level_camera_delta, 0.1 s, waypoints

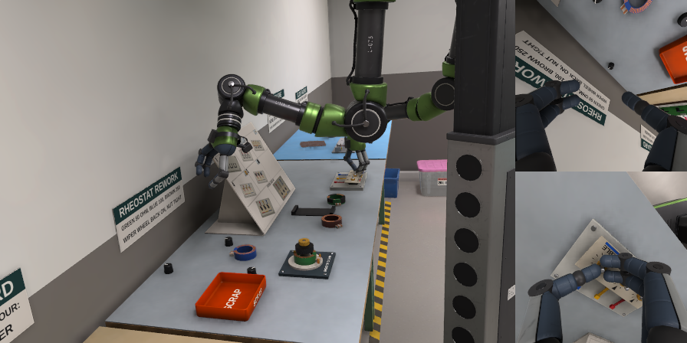R 340 540 1770, 1 100 0, 49 0 -87, 0, tips 0 -9 128, 12 7 131, -12 10 130. L -163 343 1158, -50 87 1, 38 23 -90, 56, tips 0 37 134, 12 -36 136, -12 -36 136. Base. Camera 572, -2 28 96, 100 9 0

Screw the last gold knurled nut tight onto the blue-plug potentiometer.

R500501500501546500500t500502499i500499500m500496498 L500500499500500500499t500499500i500500500m500500500 B500500500
